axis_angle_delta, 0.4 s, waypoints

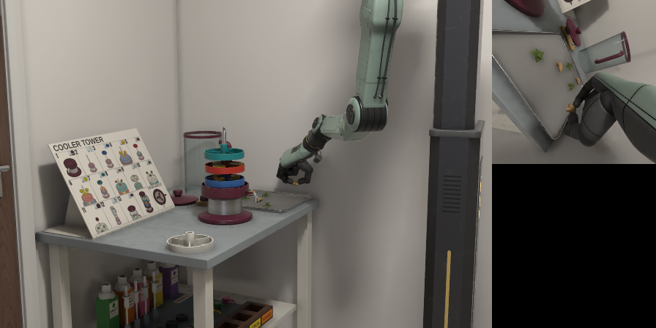R 445 -435 60, 2 -47 -88, 100 4 0, 6, tips 22 37 128, 24 72 131, 8 53 81, -14 50 72. Camera -238 1842 548, 35 -92 -17, -93 -36 -1

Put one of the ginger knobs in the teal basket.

position: 1.8 11.0 9.6; rotation: 0.03 -0.44 -0.90 1.1; gripper: 0.3; thumb: 0.0 0.1 -0.1; index: 0.0 -0.3 -0.2; middle: 0.0 -0.1 0.0; ring: 0.0 0.0 0.0
